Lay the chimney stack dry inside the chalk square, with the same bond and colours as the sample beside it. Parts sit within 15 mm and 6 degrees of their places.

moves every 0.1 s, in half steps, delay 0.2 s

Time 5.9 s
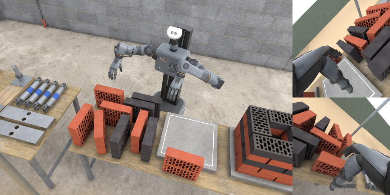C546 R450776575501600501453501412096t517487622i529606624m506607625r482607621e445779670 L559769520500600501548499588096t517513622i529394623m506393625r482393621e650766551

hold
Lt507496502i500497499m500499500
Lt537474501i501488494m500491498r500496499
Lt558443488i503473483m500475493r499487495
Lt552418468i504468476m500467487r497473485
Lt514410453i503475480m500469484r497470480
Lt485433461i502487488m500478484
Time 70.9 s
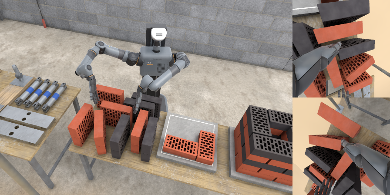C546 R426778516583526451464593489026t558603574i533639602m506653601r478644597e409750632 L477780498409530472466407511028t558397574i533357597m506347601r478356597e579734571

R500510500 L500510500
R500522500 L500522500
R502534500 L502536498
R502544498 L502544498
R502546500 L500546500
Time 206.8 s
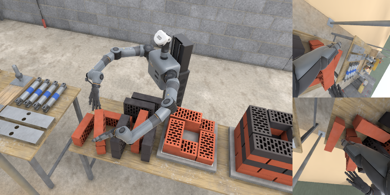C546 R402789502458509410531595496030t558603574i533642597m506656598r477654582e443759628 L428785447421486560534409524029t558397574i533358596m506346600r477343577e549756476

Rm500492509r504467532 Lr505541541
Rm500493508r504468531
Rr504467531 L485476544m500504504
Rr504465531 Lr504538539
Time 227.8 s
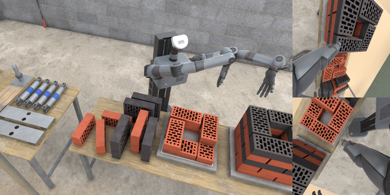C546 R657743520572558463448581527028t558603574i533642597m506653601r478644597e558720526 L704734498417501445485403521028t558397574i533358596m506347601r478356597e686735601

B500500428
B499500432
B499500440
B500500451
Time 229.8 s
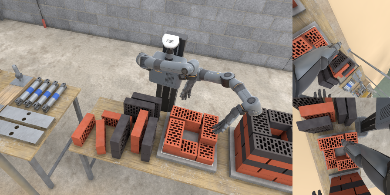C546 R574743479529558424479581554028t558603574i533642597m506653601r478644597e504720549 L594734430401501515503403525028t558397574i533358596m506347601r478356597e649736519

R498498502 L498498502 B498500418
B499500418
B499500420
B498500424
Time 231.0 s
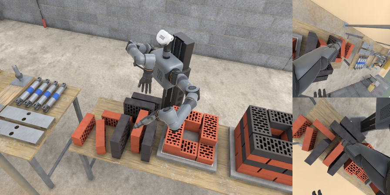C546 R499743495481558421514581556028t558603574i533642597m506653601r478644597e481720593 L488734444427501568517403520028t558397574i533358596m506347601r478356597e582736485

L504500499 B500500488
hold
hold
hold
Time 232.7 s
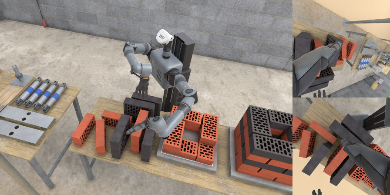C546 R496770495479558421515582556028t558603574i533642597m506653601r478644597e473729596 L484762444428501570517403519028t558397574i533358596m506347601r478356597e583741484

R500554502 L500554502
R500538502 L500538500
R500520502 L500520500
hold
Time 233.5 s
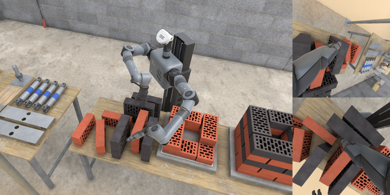C546 R496783496479558421515581556028t558603574i533642597m506653601r478644597e471734596 L484775444428501570517403519028t558397574i533358596m506347601r478356597e583744483

R500506500 L500506500
R500514500 L500514500500502498500
R502524500 L500524500
R502530500 L502530500e498498500
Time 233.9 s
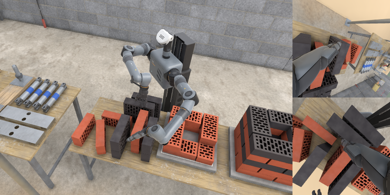C546 R497784495479558421515581556028t558603574i533642597m506653601r478644597e471735595 L484776444429501570517403519028t558397574i533358596m506347601r478356597e583744483

R502532502 L504532499
R502534502 L504530499
R500534502 L504534501
R502534502 L502530502502500500500
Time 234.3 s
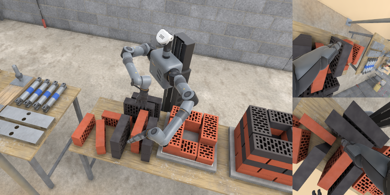C546 R497791495479558421515582556027t558603574i533642597m506651603r478644597e470737595 L485783444429502570517403519028t558397574i533358596m506347601r478356597e582744483

R502524498496502501500 L500522508506502499500
R499512496490502502500m500504495 L498512517509504496500
R495498489480502504500m500504496 L495502526517506494500
R490490484475502506500 L494496530525508492500
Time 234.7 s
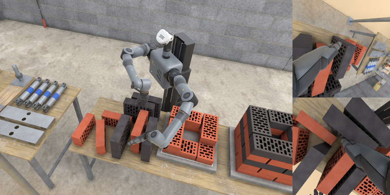C546 R497796494478555420515583553028t558603574i533642597m506652602r478644597e470739594 L485788445430500571516402515028t558397574i533358596m506347601r478356597e581746482

R489488480475504508500m500499501 L495496532525510492500
R489488478477504507500m500497504 L496500536524510490500r500503504
R489486480481504506500r501493509 L498500535524506490500
R489484480m500492512r501492512 L500498529r501508511
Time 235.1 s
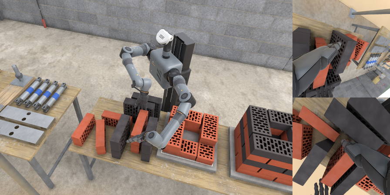C546 R496794492476544414512590543033t558603574i533642597m506662588r477653584e468737597 L483786448435495576514401506028t558397574i533358596m506347601r477347585e577747481

R489478480486506503500m500488517 L501492524525498492500r501510515
R491470479486506501500m500486519r501488517 L502484520r502512517
R491466479m500484522r502487519 L500480520r502514520
R492470481m500482523r502485521 L497478523521494493500r502517523
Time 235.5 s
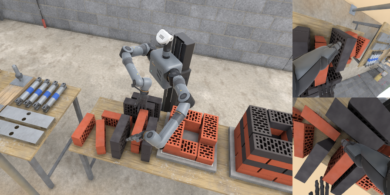C546 R496791492476544413512590542033t558603574i533642597m506664586r477655581e468736597 L484784449437494577514401503028t558397574i533358596m506347601r477344578e577747481

Rm500481524r502483522 L495478526r502520527
R490480484m500479525r502481524 Lr503522530
Rm500479525r502480525 Lr503524532
R492482481485506499500m500477526r502479525 Lr503525532
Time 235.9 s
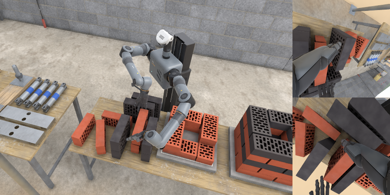C546 R496790492476544413511590542033t558603574i533642597m506662588r477654583e468736597 L484783449436494577514401504028t558397574i533358596m506347601r477343577e578746481

R490482482m500476527r503478525 Lr503527534
R490482482m500475527r503477525 L496488528r504530535
Rm500474527r503476525 Lr504532536
Rm500474527r503475526 L496488530r504533535
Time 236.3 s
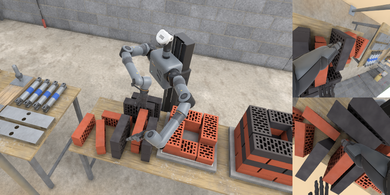C546 R496790492477545414512589544032t558603574i533642597m506660592r477651587e468736598 L483783448436495577514401505028t558397574i533358596m506347601r477345581e577746481

Rm500472527r503473526 Lr504534534
Rm500470528r503473526
Rr503471526 Lr504533532
R488482476r503471526 Lr504533532
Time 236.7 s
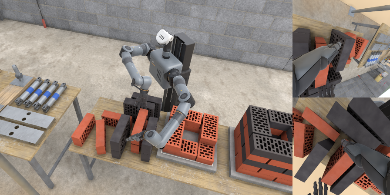C546 R496790493477546414512589545031t558603574i533642597m506658595r478649590e468736598 L483783448436496577515401507028t558397574i533358596m506347601r477347585e577746481

Rm500470526r503471526 Lr504533531
Rm500469526r503470525 L497486533
R486466474m500468526r503470525 L497472533r504533531
R486448474m500468526r503469525 L497454533
R487424476478510503500m500468526 L498430535
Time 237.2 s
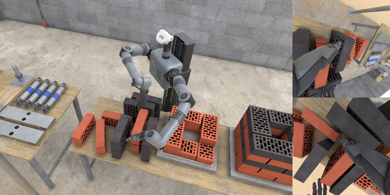C546 R496789493478547415512588545029t558603574i533642597m506656598r478647593e468736598 L483782448436496577515401507028t558397574i533358596m506347601r477348585e577746481

R488404476 L498410535
R487390476m500468525r503470524 L498392535e504476507
R485384479m500468525r503470524 L497386533531494491500
R480392482478512503500 L498396535528490488500
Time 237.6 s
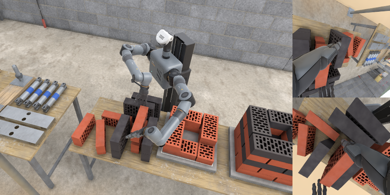C546 R497777493478547415512588546029t558603574i533642597m506654599r478646595e470730599 L483769448436497577515401508028t558397574i533358596m506347601r477348585e577742482

R473408488478514503500r503470523 L496412538526484486500
R464430494476516503500 L495434540525478482500
R457450501474518504500 L495456542524474478500
R452466505475520506500 L492474545523470476500
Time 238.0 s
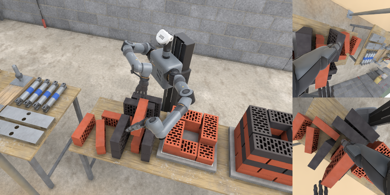C546 R494759495476548416513588546028t558603574i533642597m506652602r478645596e471724602 L483752448432501574511401511028t558397574i533358596m506347601r477348586e579738484

R446474506475520506500m500472520 L490484547524466472500
R448476504474516504500m500474519 L492490547524462472500
R451476501472514504500m500475518 L492492547524462472500
R454476498472510504500m500475517 L492494547527462473500
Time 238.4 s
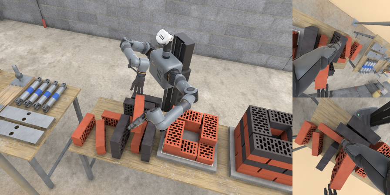C546 R483755501469544416511590543025t558603574i533642597m506647608r478645596e466722608 L482751450420516557492402516028t558397574i533358596m506347601r477349587e585737486

R458476495470508503500m500480513r503470523 L492494547527460473500
R462476494469506501500m500483511 L490494545527460473500
R468476493469502501500m500485509 L490494545529460475500
R474476492467500501500m500491506 L492498545530458477500
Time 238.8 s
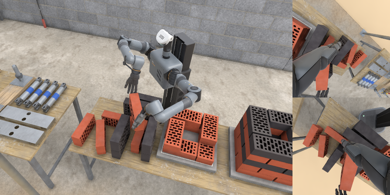C546 R474753505469539413506592540022t558603574i533642597m506641613r478645596e461723616 L483754452414530542473405514028t558397574i533358596m506347601r477349587e588736487

R477474489467496499500m500494505 L494498544530456479500
R481472488467494499500m500497503 L496498544530456479500
R485472487467492497500m500498502 L494500544530456479500
R489474486468488495500m500499500 L494500544531456481500r504531526
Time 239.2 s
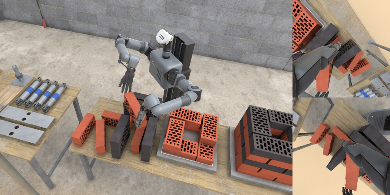C546 R466752507476532408496594533021t558603574i533642597m506640614r478647594e456726624 L485757454414544526455411502028t558397574i533358596m506347601r478351590e588735487

R490474484468486495500m500499500r503468526 L496500544531454483500r504531526
R495472485468486495500m500503498r503468526 L497502544533454484500
R501472485468484493500m500504497r503469526 L497502544533454484500
R503474487467482491500m500505496 L498504546533452484500r503529524
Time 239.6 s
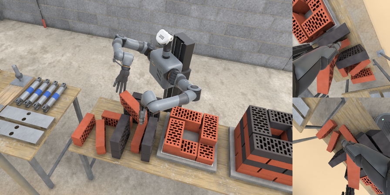C546 R459750508493523403484596523022t558603574i533642597m506641613r478649591e451731631 L488762458420559512440422482028t558397574i533358596m506347601r478354594e587735487

R505474487467480491500m500504496r504466529 L498504546532452487500r503529523
R508474488469478489500m500507494 L498506546532452489500r503529523
R511474487468478487500m500507493r504465531 L498506546535450490500
R513476487468478487500m500505494 L498506546533452493500
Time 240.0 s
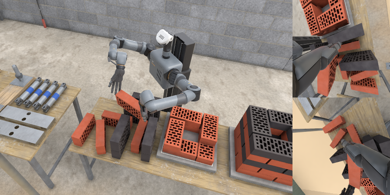C546 R455749508511515402475596512025t558603574i533642597m506646608r477651587e447739636 L491766462427568505436433463028t558397574i533358596m506347601r478356597e586735487

R518474488470480484500m500501498r504466531 L496504544532454495500r503526520
R522476487473486481500m500499500 L492502539528458498500r503525519
R528476488477490479500m500499500 L489496531522462499500
R532478487480496476500m500504495r504466532 L487492523516468500500r503524518
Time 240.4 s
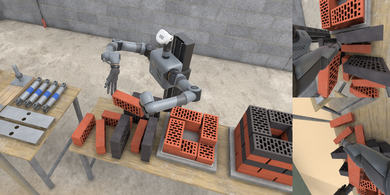C546 R452747509532507405469595496026t558603574i533642597m506649606r477652586e444747639 L495772469433574504439448441028t558397574i533358596m506347601r478358600e588736487

L484486518513472503500r503523518
Lr503522517
Rr504467532
Rm500499500 Lr503522517
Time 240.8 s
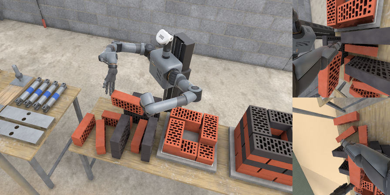C546 R451747509535504406469595493026t558603574i533642597m506650606r477653585e444749639 L495772471434575504440451437028t558397574i533358596m506347601r478358599e589736487

Rm500503496 Lr502521517
R538476487 L482480510r502521516
R538466487e500498490 L482470510e498484500
R538452487e500482490 L482456510r502520516e498468500
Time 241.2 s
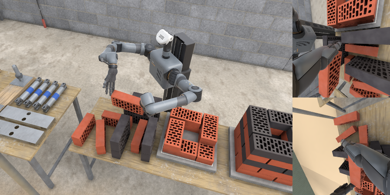C546 R451747509535504406469595492026t558603574i533642597m506649607r477653584e444749639 L495772471434575504440451437028t558397574i533358596m506347601r478357599e589736487

R539440489e500472490 L482444512e498460498
R539430489m500499500e500468490 L482436512r502520516e496458499
R539432489m500503496e499468488 L482436512e496458499
R536436488m500504495e500468490 L480438511r502519516e498458498
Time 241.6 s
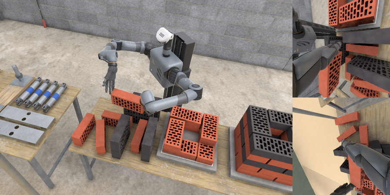C546 R451740509535504406469595492026t558603574i533642597m506650606r477653585e444741639 L495765471434575504440451437028t558397574i533358596m506347601r478357598e589729487

R536440488e500468490 L482444510e498456500
R536442488e500472490 L482448510e498458500
R537442490e500474490 L482446512e498460500
R537444490m500499500e498474492 L482448512e498462498
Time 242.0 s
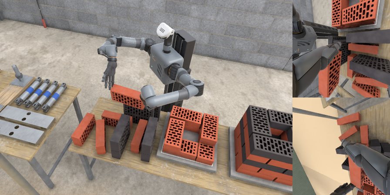C546 R451729509535504406469595492027t558603574i533642597m506650605r477653585e444732639 L495754471434575504441451436028t558397574i533358596m506347601r478356597e589720487

R537440490m500503496e500470492 L482444510e498460498
R539440489m500499500e500470490 L482444510e498458500
R539444489m500505494e500474490 L482446510e498460500
R539446489e498476490 L482450512e498462498
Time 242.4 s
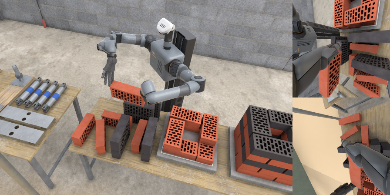C546 R451721509535504406469595492026t558603574i533642597m506648607r477653585e444723639 L495746471434575504441451436028t558397574i533358596m506347601r478355597e589711487

R537440490e500470490 L482446512e498458498
R537438490e500468492 L482442510e498456500
R537442490e500472490 L482444510e498460500
R539452489m500499500e498478492 L482456512e500464500
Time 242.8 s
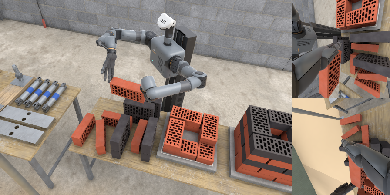C546 R451711509535504406469595492027t558603574i533642597m506650606r477653585e444715639 L495737471434575504441451436028t558397574i533358596m506347601r478355597e589702487

R537464490m500503496e498486492 L482468512r503521518e502470500
hold
R536480488
hold
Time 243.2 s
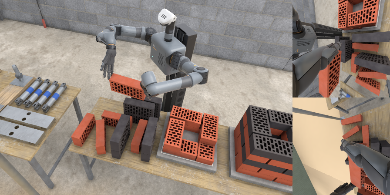C546 R451707509535504406469595492026t558603574i533642597m506649607r477653585e444709639 L495732471434575504441451436028t558397574i533358596m506347601r478355596e589696487

hold
R539478489488502476500m500499500
Rm500503496 Lr503522518
Rm500504495 B500500498
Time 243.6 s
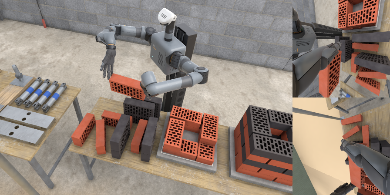C546 R451707509535504407469595492026t558603574i533642597m506649606r477653585e444710639 L495733471434575504441451436028t558397574i533358596m506347601r478355596e589696487

B500500496
B500500493
R537480490 B500500490
Rm500499500 L482484512 B500500488
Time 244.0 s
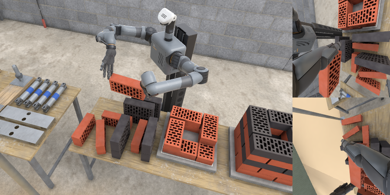C546 R451707509535504406468595492026t558603574i533642597m506650606r477653585e444710640 L494732471434575504440451437028t558397574i533358596m506347601r478356597e588696487

Rm500503496 B500500486
Rm500499500 B500500486
Rm500505494 B500500485
B500500484
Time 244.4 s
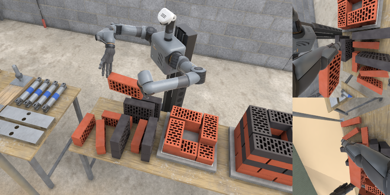C546 R447707514531504405468595493026t558603574i533642597m506648607r477653585e445710645 L489732474434575507438451439028t558397574i533358596m506347601r478356597e583696486

B500500483
B500500483
B500500483
Rm500499500 B500500484
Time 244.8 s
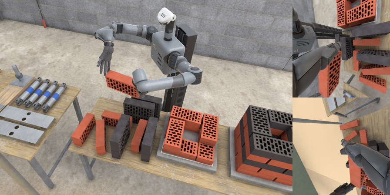C546 R442707520526504404468595495027t558603574i533642597m506650606r477653585e447710651 L482732478435575510435451443028t558397574i533358596m506347601r478356597e577696485

Rm500503496 Lr503521518 B500500485
B500500486
B500500487
B500500489
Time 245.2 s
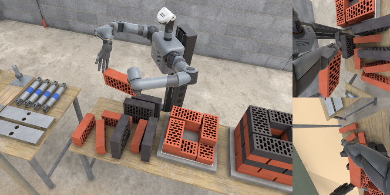C546 R438707526521504402468595496026t558603574i533642597m506649607r477653585e449710656 L475732482435575513432451446028t558397574i533358596m506347601r478355597e571696484

B500500491
Rm500499500 B500500493
Rm500503496 B500500495
Rm500504495
